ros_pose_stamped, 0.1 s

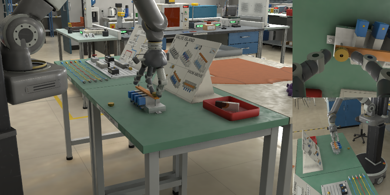R 599 -27 894, 0 -1 -100, 26 96 0, 35, tips 0 -31 176, 30 125 157, 0 28 178, -30 125 157. Camera -409 -1048 1289, 65 70 -29, 73 -69 -1
pose: {position: {x: 0.5988, y: -0.0266, z: 0.8939}, orientation: {x: 0.133, y: 0.991, z: -0.003, w: 0.000}}
gripper: {position: 0.0352}
thumb: {thumb_x: 0.0000, thumb_y: -0.0305, thumb_z: 0.1761}
index: {index_x: 0.0303, index_y: 0.1248, index_z: 0.1569}
middle: {middle_x: 0.0000, middle_y: 0.0280, middle_z: 0.1779}
ring: {ring_x: -0.0303, ring_y: 0.1246, ring_z: 0.1568}

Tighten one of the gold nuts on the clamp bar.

pose: {position: {x: 0.5988, y: -0.0263, z: 0.8935}, orientation: {x: -0.106, y: 0.994, z: 0.000, w: -0.003}}
gripper: {position: 0.0351}
thumb: {thumb_x: 0.0000, thumb_y: -0.0300, thumb_z: 0.1756}
index: {index_x: 0.0303, index_y: 0.1241, index_z: 0.1568}
middle: {middle_x: 0.0000, middle_y: 0.0272, middle_z: 0.1779}
ring: {ring_x: -0.0303, ring_y: 0.1242, ring_z: 0.1573}
